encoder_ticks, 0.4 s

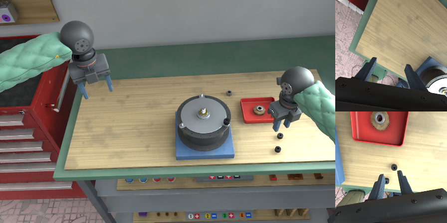R joints 104 83 -88 110 96 -103 14, 622 -591 87, 0 0 -100, 24 -97 0, 31. L joints 120 26 -97 94 -63 95 -99, 740 -4 249, 0 0 -100, 23 -97 0, 70. Torso joints 467. Camera 57 -214 930, 63 0 -77, -10 -99 -8
3227,2996,1042,3297,3145,871,2202,31,3411,2344,950,3114,1329,3124,917,70,467

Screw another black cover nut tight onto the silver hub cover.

3205,3006,1041,3295,3134,891,2038,31,3411,2344,950,3114,1329,3124,917,70,467
